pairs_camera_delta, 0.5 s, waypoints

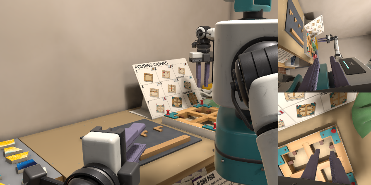R 319 -39 1430, 2 97 24, 98 -7 18, 28. L -2 87 539, 32 -22 92, -3 -97 -23, 30. Base. Camera 458, -2 -97 -23

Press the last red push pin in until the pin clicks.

R: position x=-13 y=-27 z=-58 rotation rx=-1.1 ry=+0.0 rz=+0.2 | L: position x=+0 y=+1 z=+0 rotation rx=+0.1 ry=+0.1 rz=-0.1 | base forward=+0 left=+0 turn_left=+0.0
